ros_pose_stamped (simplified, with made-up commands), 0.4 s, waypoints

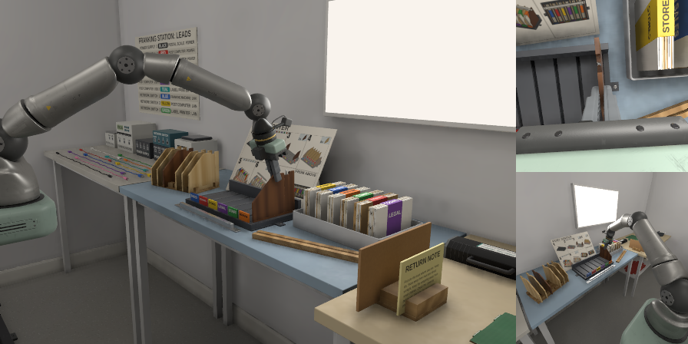R 704 -317 943, 32 0 -95, 3 -100 1, 5. Base. Camera -130 -1314 1238, 60 78 -21, 79 -61 0
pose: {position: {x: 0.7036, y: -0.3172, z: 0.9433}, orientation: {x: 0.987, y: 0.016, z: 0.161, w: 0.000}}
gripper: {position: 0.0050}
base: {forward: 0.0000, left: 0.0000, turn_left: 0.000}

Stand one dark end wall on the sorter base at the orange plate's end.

pose: {position: {x: 0.7070, y: -0.3173, z: 0.9370}, orientation: {x: 0.989, y: 0.020, z: 0.149, w: -0.003}}
gripper: {position: 0.0000}
base: {forward: 0.0000, left: 0.0005, turn_left: 0.000}
